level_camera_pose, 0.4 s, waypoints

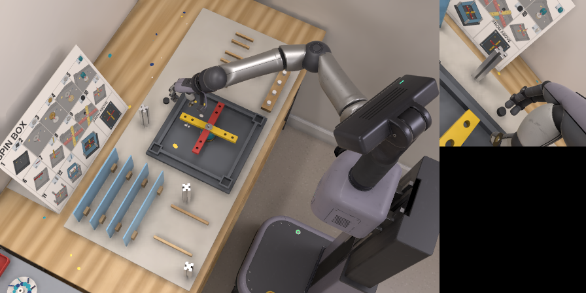R -27 1495 833, -1 100 -5, -91 1 42, 36, tips 13 15 104, 20 64 106, 6 63 105, -8 34 56. Base. Camera 1608, 6 91 41, 100 -6 0
R493874458499600495409501542036t500500500i500500500m500500500r500500500 B500500500

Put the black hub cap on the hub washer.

R480883470500600500439500579036t500499500i500499500r500501500
